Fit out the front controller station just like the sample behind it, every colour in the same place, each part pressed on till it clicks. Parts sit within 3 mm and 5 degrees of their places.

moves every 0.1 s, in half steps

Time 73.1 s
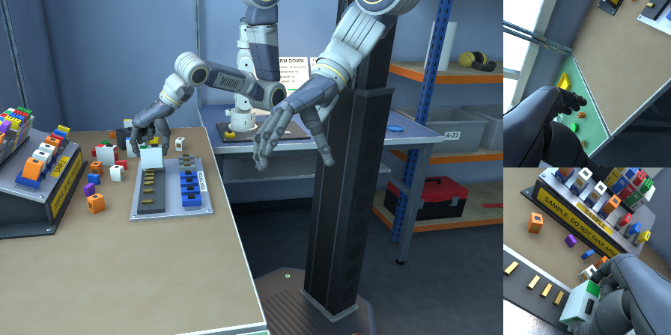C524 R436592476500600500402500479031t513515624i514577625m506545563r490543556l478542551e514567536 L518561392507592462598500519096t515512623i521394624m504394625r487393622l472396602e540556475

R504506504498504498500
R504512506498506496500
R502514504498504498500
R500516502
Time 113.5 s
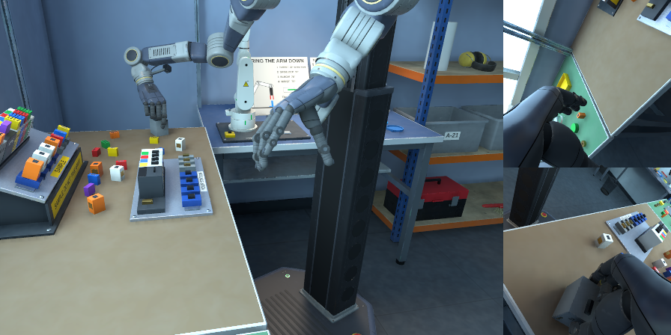C524 R420600569500600500560500420032t515514624i515577625m507544572r490540564l479539558e475540581 L518561393507592462598500519096t515512623i521394624m504394625r487393622l472396602e540557475

R507424476500510500500i505465489m500500497r500500497e518496514
R511416454500520500500t503539489i504463488m500500497r500500497l501501497e526500513
R515426434500528500500m500500497e530504511
R516444422500534500500i507463488m500500497r500500497l500500498e532516499
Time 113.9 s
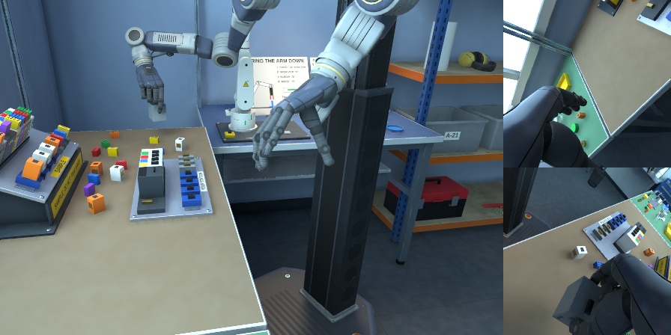C524 R422584560500600501548501412031t515514624i513577625m507544568r491540561l479540555e480540584 L518561393507592462598500519096t515512623i521394624m504394625r487393622l472396602e540557475

R518462418500536500500t503538489m500500497l500500498e530530485
R518472416498536500500m500500497r500501497l500500498e529536475
R516480416498536500500e527536471
R516484418498536500500t511537489i492463486m500501498l500501498
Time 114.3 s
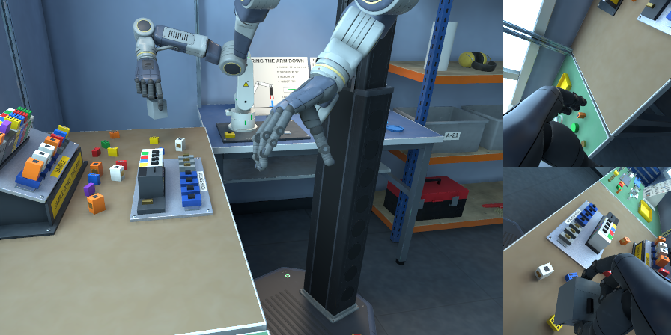C524 R425578544500600501526501403028t508516624i528575626m507544565r491540558l479540553e487547579 L518561393507592462598500519096t515512623i521394624m504394625r487393622l472396602e540556475

R518488418500536500500t514537490i492463486m500501498r499501499e525542455
R518490418500536500500t516537489i491463485r499501499e523542450
R516494418498534500500e523538452
R518496418498534500500i503464488r500501499l500501499e523534454
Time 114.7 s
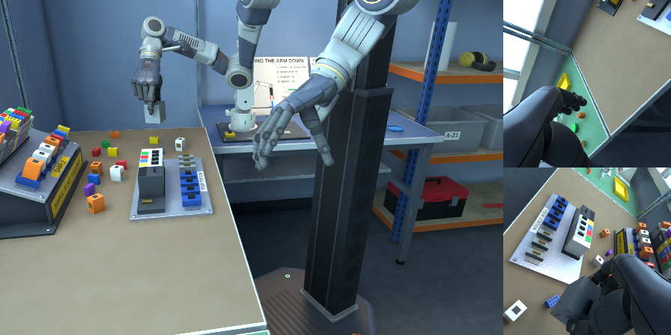C524 R428576523500600500495500400031t522514625i513575625m507545563r490542557l479541551e492556569 L518561393507592462598500519096t515512623i521394624m504394625r487393622l472396602e540556475

R518498416500536500500t501539488i506466489e523530452
R518498418500536500500t497539489i506465489r500501499l500501500e523528448
R518498418500536502500e523526446
R516496418500536502500
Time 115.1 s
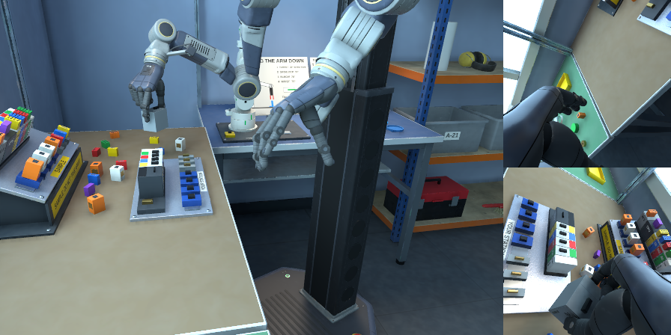C524 R432576507500600501472501404031t523515625i513576625m507545563r490542556l478542551e497563557 L518561393507592462598500519096t515512623i521394624m504394625r487393622l472396602e540556475

R516496416500534500500t497538489i506464488
R518498418500534500500
R518498418498536502500
R518496418498536502500t497538489
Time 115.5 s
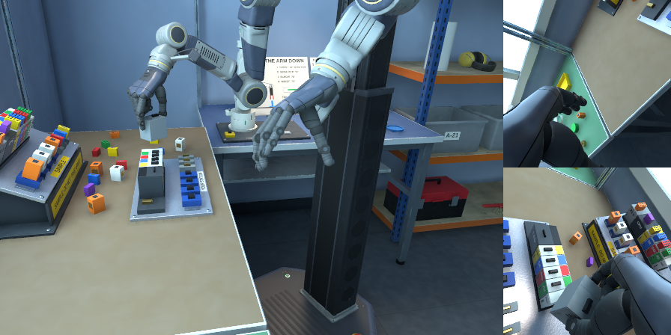C524 R435576486500600500444501417031t520515625i513576625m507545563r490543556l478542551e500566546 L518561393507592462598500519096t515512623i521394624m504394625r487393622l472396602e540557475

R518498418500536500500
R516498420500536500500
R514498420500536502500
R514498418500536502500
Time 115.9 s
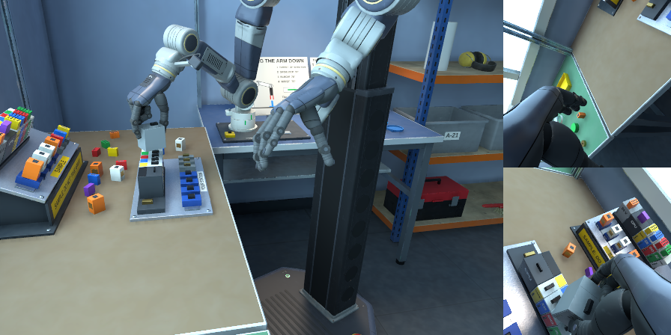C524 R438576470500600501426501433031t517515625i513577625m507545563r490543556l478542551e489565543 L518561392507592462598500519096t515512623i521394624m504394625r487393622l472396602e540557475

R518498416498536500500t500538489i506463487
R518498416498536500500
R518498416498534500500
R518496416498534502500e436466413
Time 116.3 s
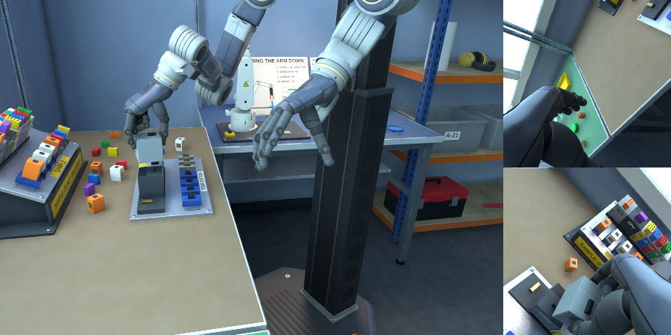C524 R442576449500600501409501459031t515515625i514576625m507545563r490543556l478542551e471560530 L518561392507592462598500519096t515512623i521394624m504394625r487393622l472396602e540556475

R518502422500534502500e454466411
R516508428498532500500e474470415
R513528452498520500500
R508550482
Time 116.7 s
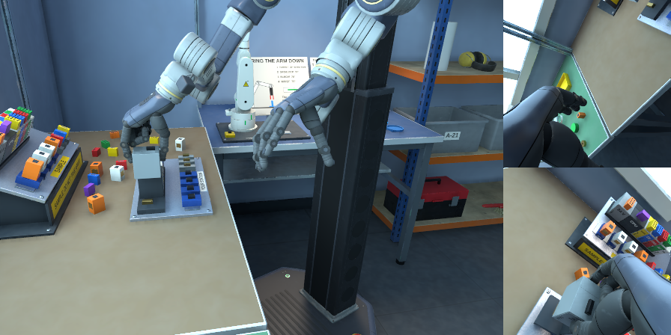C524 R445580434500600501402500480031t514515624i514577625m507545563r490543556l478542551e465554514 L518562392507592462598500519096t515512623i521394624m504394625r487393622l472396602e540557475

R504558500
R502552506498500500500
R500538506
R500524506
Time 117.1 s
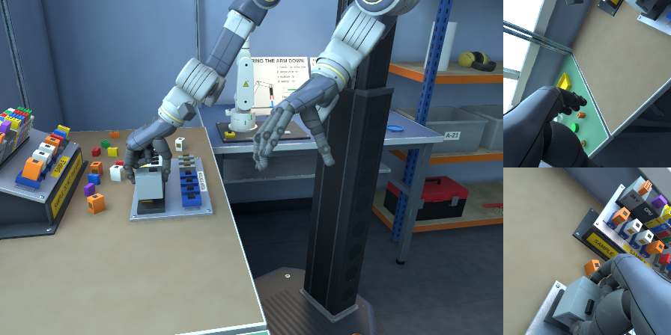C524 R445591434500600500402500480031t514515624i514577625m507545563r490543556l478542551e469557517 L518561393507592462598500519096t515512623i521394624m504394625r487393622l472396602e540557475

R502510504500500500500
R502502504
hold
hold
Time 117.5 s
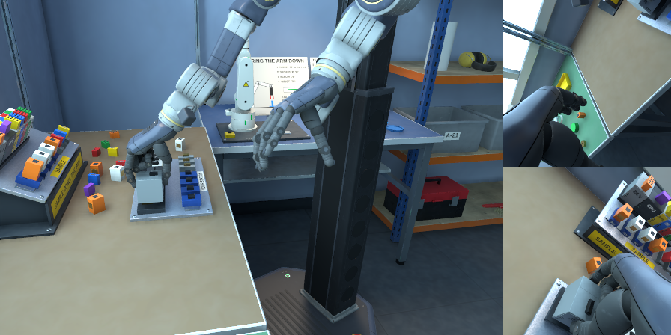C524 R445593435500600500402500480031t514515624i514577625m507545563r490543556l478542551e470558518 L518561392507592462598500519096t515512623i521394624m504394625r487393622l472396602e540557475

R500498504498500500500
R498500506
R500502506498500498500
R502504504
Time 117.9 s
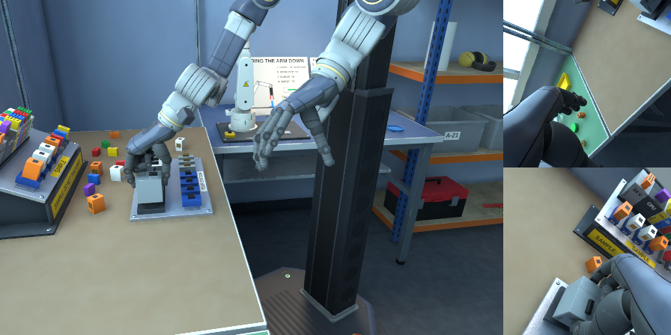C524 R444594436501600499402501480031t514515624i514577625m507545563r490543556l478542551e471558519 L518561392507592462598500519096t515512623i521394624m504394625r487393622l472396602e540557475

R502508502
R500514502
R502520502
R502528502e502500506
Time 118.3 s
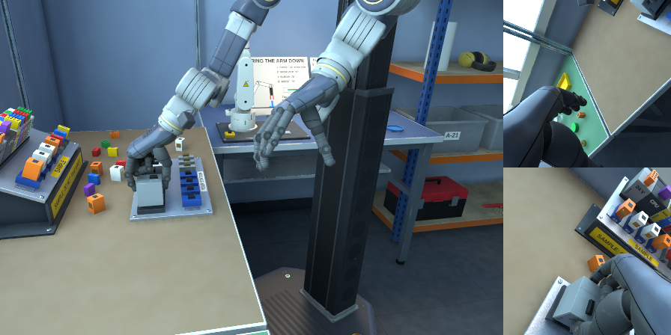C524 R444596436501600498402500480031t513514624i514576625m507545563r490543556l478542551e471559519 L519561392507592462598500519096t515512623i521394624m504394625r487393622l472396602e540556475

R502534502e502502506
R500534502e504504504
R502532504t505539489
hold
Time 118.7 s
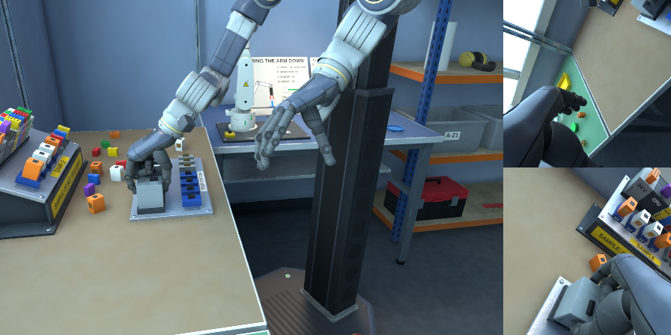C524 R444597435500600498402500480032t513513624i514575625m507545563r490543556l478542551e471559520 L519561393507592462598500519096t515512623i521394624m504394625r487393622l472396602e540556475

hold
R502516502
R502506502t503530494i504473493
R502502500t501510499i501490499
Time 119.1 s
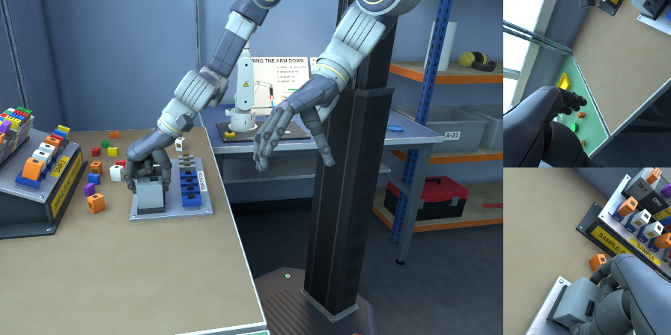C524 R444597435501600499402501480032t513512624i514575625m507545563r490543556l478542551e471559519 L518562392507592462598500519096t515512623i521394624m504394625r487393622l472396602e540557475

Rt500499500i500501500
R502502502500500502500t500498500i500502500
Rt500498500i500503500
Rt500497500i500504500
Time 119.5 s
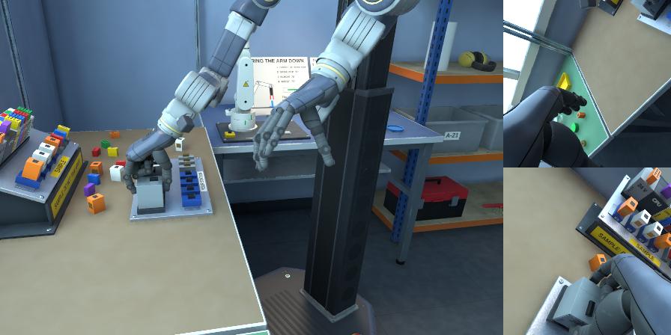C524 R444597435501600499402500480037t513509624i514577625m507545563r490543556l478542551e471559519 L518561392507592462598500519096t515512623i521394624m504394625r487393622l472396602e540557475

R502498502t501494500i500510500m500499505r500500503l501498502
Rt502496500i501508500m500498507r500499504l500499503
R502494502t502499500m500498507r500498507l501498506
R502468500m500500506r500499504l500499504
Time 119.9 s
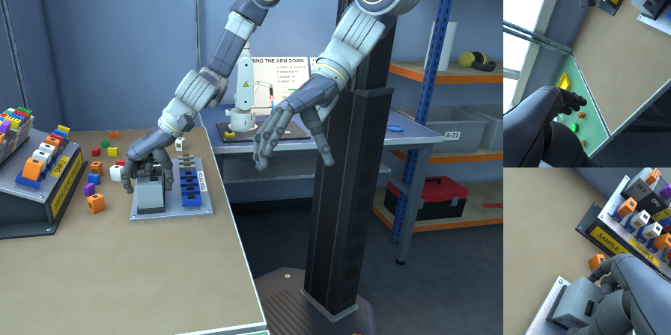C524 R444596436501600499402500480044t515505624i515586625m507542570r490541562l479540556e471559519 L518561392507592462598500519096t515512623i521394624m504394625r487393622l472396602e540556475

R500440500500498500500r500500504l500500502
R490430506502490500500t500501500m500501503r500500502l500500502
R476434512504480502500r500500502e468482505
R464456517506472502500r500500502
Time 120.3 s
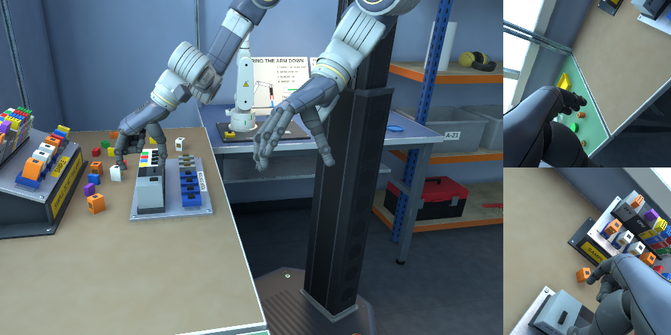C524 R440582437499600501405500470044t515506624i515586625m507543574r490541564l478540558e466556519 L518561392507592462598500519096t515512623i521394624m504394625r487393622l472396602e540556475

R458480519508468502500l500500501
R458492521508466504500r500499501l500500501
R458498521506464504500
R458500521506464504500
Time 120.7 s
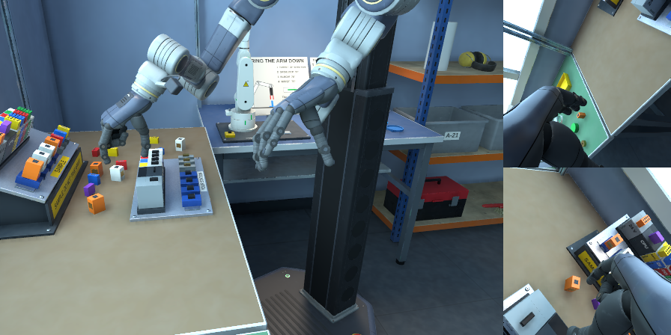C524 R430581441496600506416500446044t515506624i515586625m507543574r490540566l478539559e463555526 L518561392507592462598500519096t515512623i521394624m504394625r487393622l472396602e540557475

R458500521506466504500t500505500i500494500
R456498521506466506500t500513500i500487500
R456498521506464506500i500488500e483486532
R458502521504464506500t500510500i500495500e483484534
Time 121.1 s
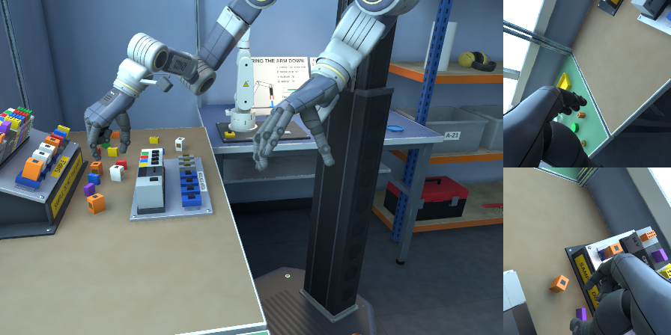C524 R420581446490599510434501425026t515518624i515575625m507543574r490540566l478539559e460553533 L518561392507592462598500519096t515512623i521394624m504394625r487393622l472396602e540556475

R458506521504466506500t500502500i500497500
R458510521504466506500t500501500
R458514521504464508500
R460524521502464508500t501508499i501491499m500500498r500500498l501500499
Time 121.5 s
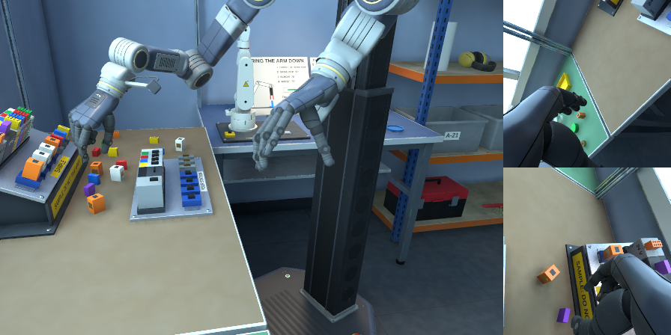C524 R410584450483598509456501410023t515520624i515573625m507543574r490540566l478539559e457550540 L518561392507592462598500519096t515512623i521394624m504394625r487393622l472396602e540556475

R462536521502466506500t500502500i500498500m499500500r499500500l501500501
R468548519502472506500t501508499i501493499m500500499r500500499l501500499
R476556515500480506500t500497501i500505501m500500501r500500501l500500501
R488558508500488504500m500500501
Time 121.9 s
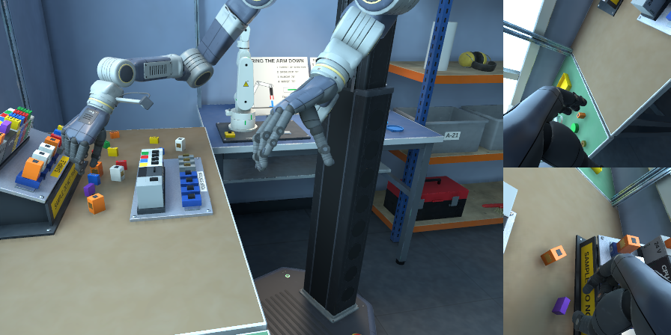C524 R403595454477597506474500403017t515524624i516570625m506543573r490540565l479539559e457549543 L518561393507592462598500519096t515512623i521394624m504394625r487393622l472396602e540556475

R496550502500494502500i499505501
R500528500
hold
hold
hold
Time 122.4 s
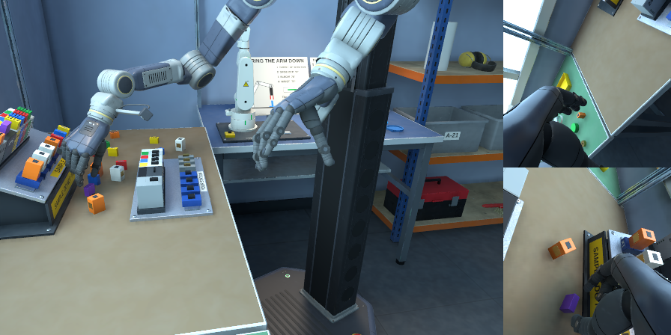C524 R403600454477597506476500403022t515521625i515573626m506543574r490540566l479539560e459550543 L518561392507592462598500519096t515512623i521394624m504394625r487393622l472396602e540556475

R504512500
R504524500t500506500i500495500e500502498
R504526500t500507500i500494500e500500498
R502522502t500507500i500494500
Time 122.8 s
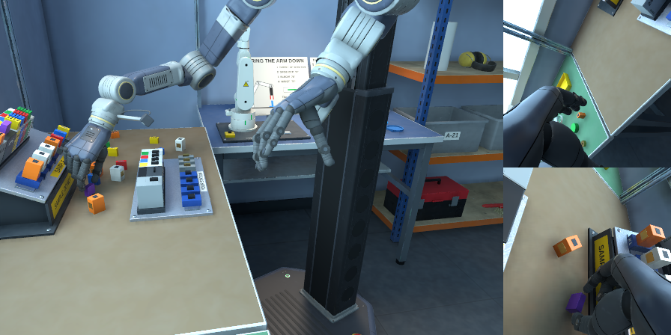C524 R403605454477597506476500403016t515525625i515569626m506543574r490540566l479539560e459551543 L518561392507592462598500519096t515512623i521394624m504394625r487393622l472396602e540556475

Rt500506500i500494500
R502502500t500505500i500494500
Rt501506498i501492498
R502500500t502519493i503480493m500500498r500500498l500500498
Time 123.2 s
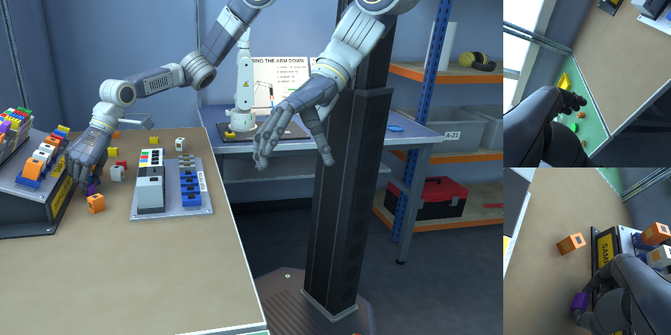C524 R403606454477597506476500403011t515528625i515565626m506543574r490540566l479539559e460551542 L518561393507592462598500519096t515512623i521394624m504394625r487393622l472396602e540556475

R502500500t504532486i506469485m500500497r500500497
R502494500t504536484i506466484m500500497l501500497
R504468500t504536484i507466484m500500497r500500497
R506438500m500500497r500500497l501501498
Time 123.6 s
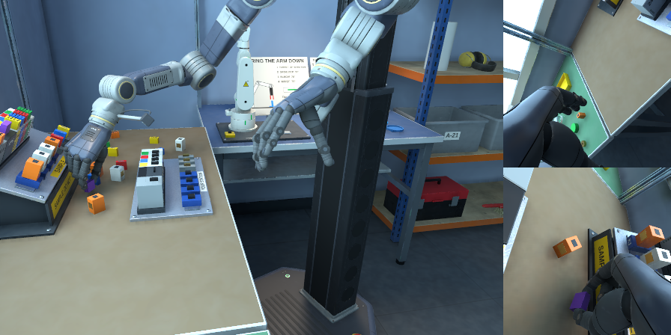C524 R403602454477597506476500403009t516530624i515564625m506544570r490540562l479540556e459551543 L518561392507592462598500519096t515512623i521394624m504394625r487393622l472396602e539556475

R512416500500498500500m500500497l501500498
R522406498500494500500m500500497r500500497l500500498
R540408495502488500500e478478512
R558418493502482500500m500500497r500501497l500500498e480480512
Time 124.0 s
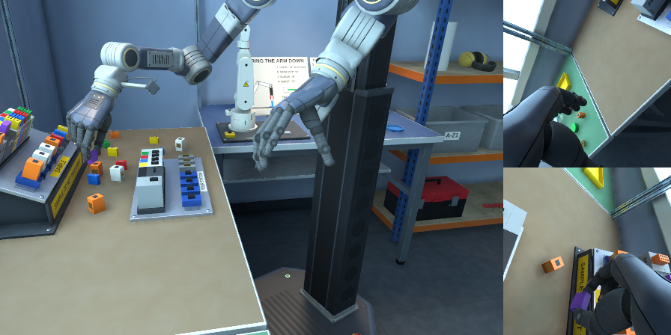C524 R410582453476597505482500402009t516530624i515564625m506544567r490540559l479540554e456547545 L518561393507592462598500519096t515512623i521394624m504394625r487393622l472396602e540556475

R578442490500476500500e494492512
R594466490500472498500m500500497r500501498l500501498
R602484490500470498500
R604498488500468498500
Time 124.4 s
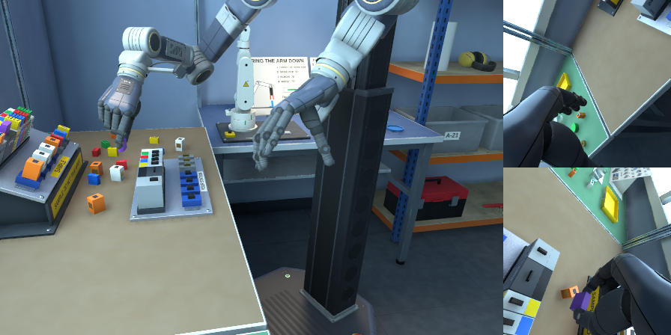C524 R427576451476597500501500400009t516530624i515564625m507544564r490541557l478541552e457548548 L518561393507592462598500519096t515512623i521394624m504394625r487393622l472396602e540556475

R596510488502472500500t503535484i507466483m500501499r499501499l500501499
R580518490502476500500
R552530493500484498500
R526536497500492498500r500502499
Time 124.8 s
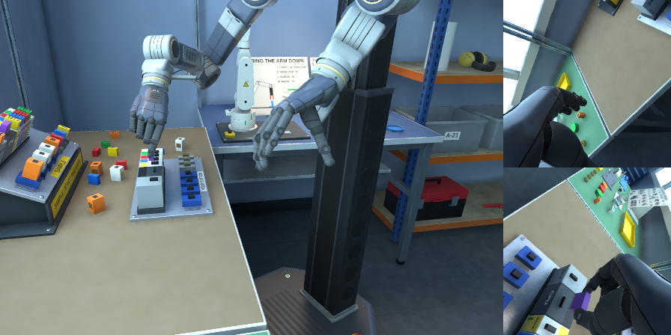C524 R444581449477597496519500402009t515530624i515564625m507545563r490542556l478542551e462552548 L518561392507592462598500519096t515512623i521394624m504394625r487393622l472396602e540556475

R512526500
hold
hold
hold
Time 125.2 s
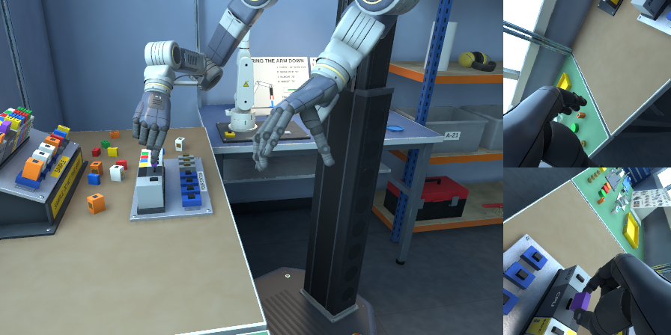C524 R445583449477597496520501402009t515530624i515564625m507545563r490543556l478542551e464553549 L518561392507592462598500519096t515512623i521394624m504394625r487393622l472396602e540556475

R500506500e498498504
R500514500500502500500e504502504
R502516502e508506504
R502518502e508506504
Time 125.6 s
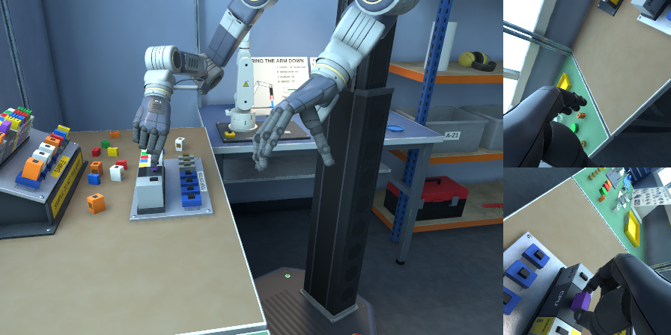C524 R445586449477597496519500402009t515530624i515564625m507545563r490543556l478542551e465553549 L518561393507592462598500519096t515512623i521394624m504394625r487393622l472396602e540556475

R502520500e510506502
R502524500e512506502
R502530500500500500500e512506502
R502534500e510508502
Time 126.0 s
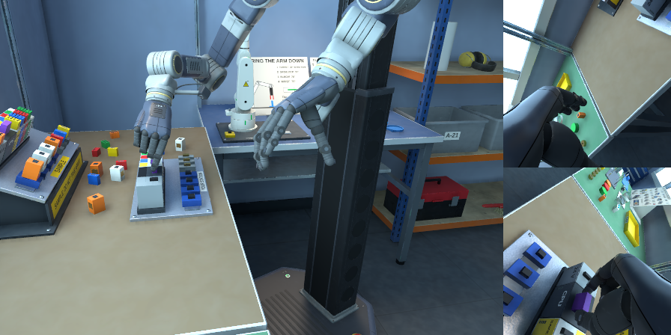C524 R445588449476597494518499402010t513529624i515563625m507545563r490543556l478542551e467554549 L518561393507592462598500519096t515512623i521394624m504394625r487393622l472396602e540556475

R500530502
hold
hold
hold
R500516500
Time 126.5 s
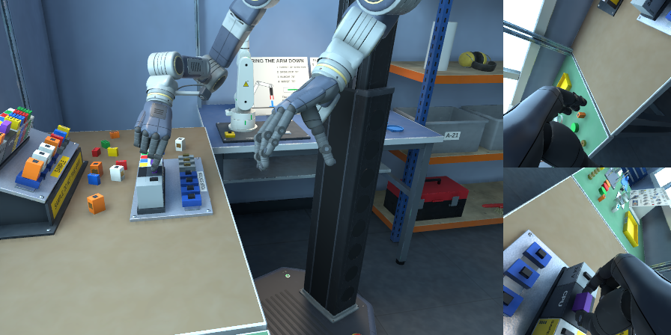C524 R445589449476597494518498402010t512529624i515563625m507545563r490543556l478542551e467555550 L519561393507592462598500519096t515512623i521394624m504394625r487393622l472396602e540556475

R500504500504500498500t505528490i505474490
R500502500t501510498i501491498
R500502500502500500500t499499500i500501500
Rt499498500i500502500
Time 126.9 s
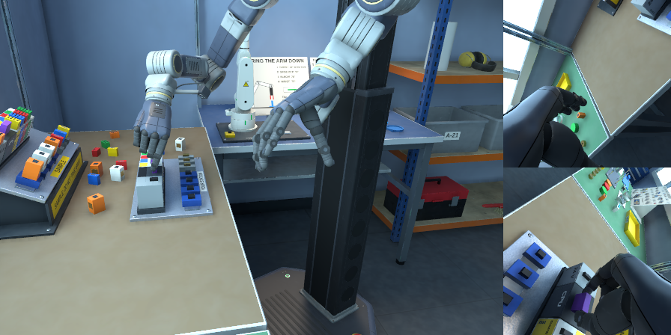C524 R445588449477597495518500402012t513527624i515564625m507545563r490543556l478542551e466554549 L518562392507592462598500519096t515512623i521394624m504394625r487393622l472396602e540557475

Rt500498500i500503500
Rt500497500i500504500
R502494502t501493500i500508500m500499505r500498504l501498502
R500472502500502500500t502495500i500506500m500498507l501498505
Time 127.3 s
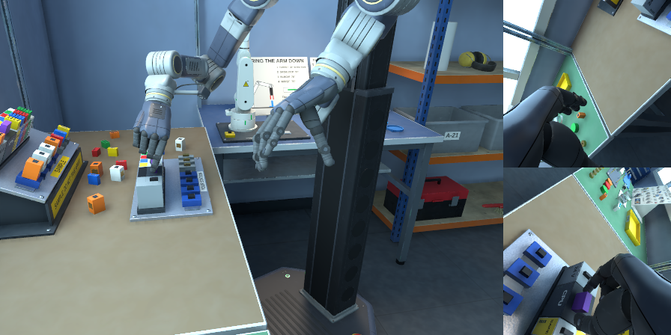C524 R445588449477597496518500402018t513524624i515569625m507544564r490543556l478541551e466554549 L518561392507592462598500519096t515512623i521394624m504394625r487393622l472396602e540557475

R496452506500506500500i500503500m500499508r500498507l500499504
R488462522500518498500m500500506r500500504l500499503
R477484536500532496500t501500500m500501504r500500502l500500502
R473496543500536496500r500500502
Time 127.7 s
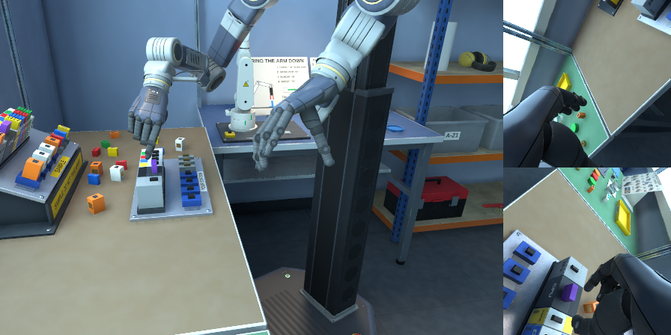C524 R441581453478597499504500400022t514521624i515573625m507543573r490541562l478539556e467554551 L518561392507592462598500519096t515512623i521394624m504394625r487393622l472396602e540557475

R473500543500536498500r500500502l501500502
R471500543502536498500m500500501r500500502
R471498541500536496500r500500502l500500502
R471498541500536496500l500500502e526508507
